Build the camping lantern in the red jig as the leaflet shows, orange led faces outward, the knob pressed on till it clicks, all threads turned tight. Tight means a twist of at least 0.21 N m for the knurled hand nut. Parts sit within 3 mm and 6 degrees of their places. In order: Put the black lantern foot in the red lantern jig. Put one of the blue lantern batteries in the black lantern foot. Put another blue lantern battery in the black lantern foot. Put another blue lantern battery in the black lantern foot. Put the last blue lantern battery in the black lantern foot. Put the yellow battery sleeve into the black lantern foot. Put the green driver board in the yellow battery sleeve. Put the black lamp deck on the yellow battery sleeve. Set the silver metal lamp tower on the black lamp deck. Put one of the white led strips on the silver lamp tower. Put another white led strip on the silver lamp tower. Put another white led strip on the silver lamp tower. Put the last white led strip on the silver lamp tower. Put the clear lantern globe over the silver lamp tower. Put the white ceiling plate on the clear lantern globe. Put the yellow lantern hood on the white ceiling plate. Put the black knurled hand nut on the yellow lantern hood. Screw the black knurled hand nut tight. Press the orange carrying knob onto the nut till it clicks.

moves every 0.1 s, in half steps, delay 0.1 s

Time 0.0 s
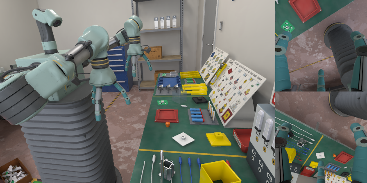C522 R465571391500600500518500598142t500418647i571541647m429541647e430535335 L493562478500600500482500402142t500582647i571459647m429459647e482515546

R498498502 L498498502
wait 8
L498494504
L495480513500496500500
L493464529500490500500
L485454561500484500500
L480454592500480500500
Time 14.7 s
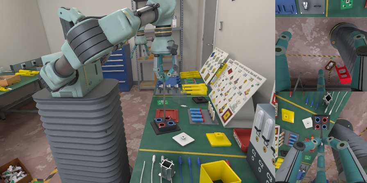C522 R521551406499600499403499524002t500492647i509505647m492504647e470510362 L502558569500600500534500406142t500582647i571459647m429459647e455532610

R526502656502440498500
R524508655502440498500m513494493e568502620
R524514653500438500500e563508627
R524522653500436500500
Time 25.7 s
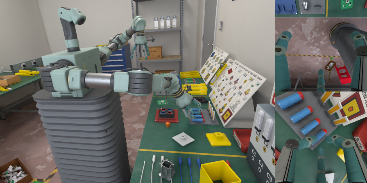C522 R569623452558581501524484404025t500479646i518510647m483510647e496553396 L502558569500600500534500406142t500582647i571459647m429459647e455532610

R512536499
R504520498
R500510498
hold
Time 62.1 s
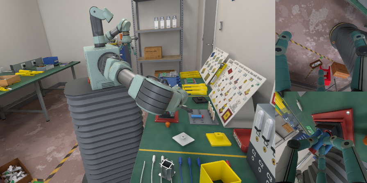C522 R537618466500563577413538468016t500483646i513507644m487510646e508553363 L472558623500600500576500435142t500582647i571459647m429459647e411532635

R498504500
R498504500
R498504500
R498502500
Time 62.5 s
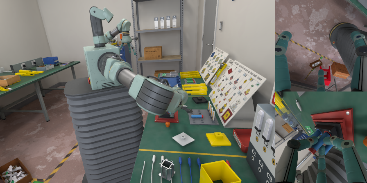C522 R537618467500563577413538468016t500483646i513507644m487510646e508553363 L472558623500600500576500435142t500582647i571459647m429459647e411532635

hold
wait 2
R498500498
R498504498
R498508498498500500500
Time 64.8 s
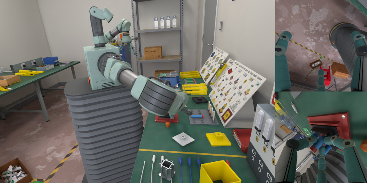C522 R537622467498565576413536467020t500480647i514508644m485511646e510554364 L472558623500600500576500435142t500582647i571459647m429459647e411532635

Ri502501501
hold
Ri503501502
hold
Ri503502502
R499492490
R499478474i504502502
R504454460495504510500t500501500i503502501m501500500
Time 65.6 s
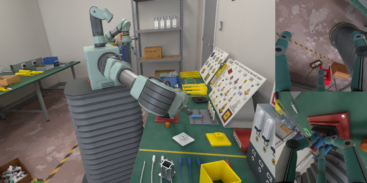C522 R537622466498565576413536467022t500480647i515509645m485511646e510554364 L472558623500600500576500435142t500582647i571459647m429459647e411532635

R511430457489512527500t500500499i499499500m499500500
R524418464481522546500i499500500
R541422476474530560500t500499500i500500501m498499501
R554434488469536565500
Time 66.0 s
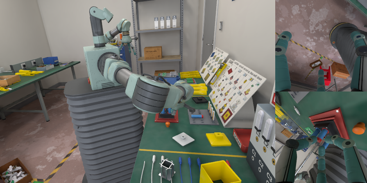C522 R539611459493570572406519473023t500480646i516509645m484511646e505550362 L472558623500600500576500435142t500582647i571459647m429459647e411532635

R565446497465540567500e582492545 Le502500500
R570456501463542564500i501500500m499500500e593488556
R574464502459544562500e598482565
R576472504455544560500e599482575
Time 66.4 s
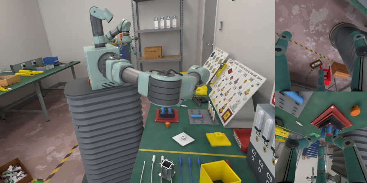C522 R550603458480578560402479495025t500479647i517510646m483510647e516549368 L472558623500600500576500435142t500582647i571459647m429459647e411532635

R576480506454546557500e596478585
R578486508450546555500
R578494508448548551500
R578500508447548547500
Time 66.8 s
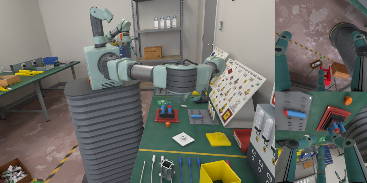C522 R563600459467583545418451529025t500479647i518510646m482511647e531546380 L472558623500600500576500435142t500582647i571459647m429459647e411532635

R576508508443548544500
R571516510441548540500
R565524509440548538500
R557536508438546532500
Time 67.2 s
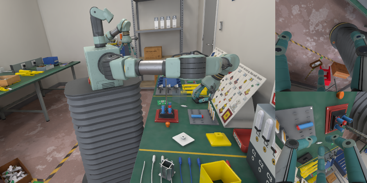C522 R575602460455585528444449566025t500479647i518510646m482511647e545542399 L472558623500600500576500435142t500582647i571459647m429459647e411532635

R546546507441544528500
R530552505452536521500
R516552502466524513500
R506542499481512506500
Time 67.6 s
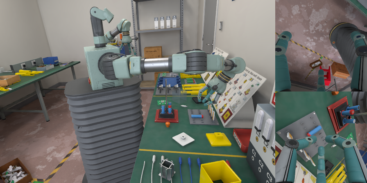C522 R583610461446583512471468590025t500479647i518510646m482511647e553543419 L472558623500600500576500435142t500582647i571459647m429459647e411533635

hold
R498510498
hold
hold
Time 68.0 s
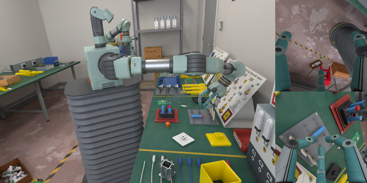C522 R583614461445583509474472593025t500479647i518510646m482511647e555546424 L472558623500600500576500435142t500582647i571459647m429459647e411533635

hold
R490512501
R482530502500502498500
R472546503
R468554503
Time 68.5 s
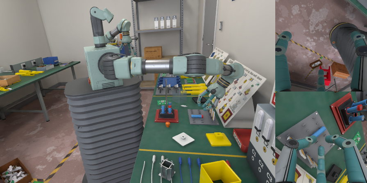C522 R582617462446583510474473593025t500479647i518510646m482511647e555547423 L472558623500600500576500435142t500582647i571459647m429459647e411533635

R465556504
R467554505
R474546503
R484536500
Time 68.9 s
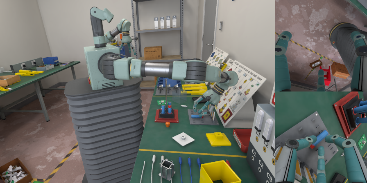C522 R577627462446584510475473593025t500479647i518510646m482511647e554553420 L472558623500600500576500435142t500582647i571459647m429459647e411533635

R492522499
hold
Rt500503501i497499501m504497500
Rt500504500i496498500
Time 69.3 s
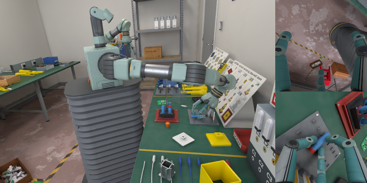C522 R576630463446584510475473593024t500481646i518510646m482511647e553555419 L472558623500600500576500435142t500582647i571459647m429459647e411533635

Ri500501500m504497500
Rt500502499i497498498m503498498
Rt500505497i492496496m507496496
Rt500504498
Rm506496497
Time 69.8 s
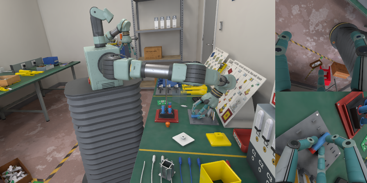C522 R576630463446583510475473593021t500483646i518510646m485509646e553556419 L472558623500600500576500435142t500582647i571459647m429459647e411532635

R498498498
R498494498
R498484498
R498476498t500505498i495497498
R498466498i498499500m505495497
R496464498t500504499m503495498
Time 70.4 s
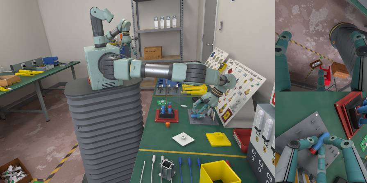C522 R576629463446583510475473593016t500483646i512507644m486510646e553555419 L472558623500600500576500435142t500582647i571459647m429459647e411533635

R496472498t500503499m502495498
hold
hold
hold
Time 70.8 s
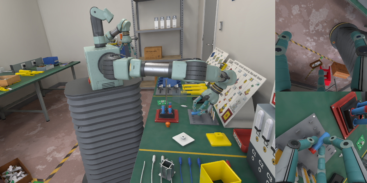C522 R575624463446584510475473593016t500483646i512507645m486509646e553552417 L472558623500600500576500435142t500582647i571459647m429459647e411533635

R503484512504488498500
R507472527511474495500
R511456545517454492500
R510450555521438490500
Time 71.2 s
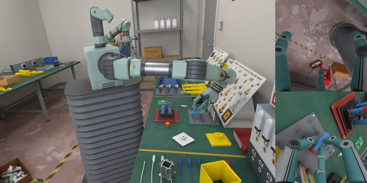C522 R576623464446584509469471591016t500483646i512507645m486509646e553551419 L472558623500600500576500435142t500582647i571459647m429459647e411533635

R505448563525426491500
R501450562527418491500
R494456558527416493500
R488460553527416495500
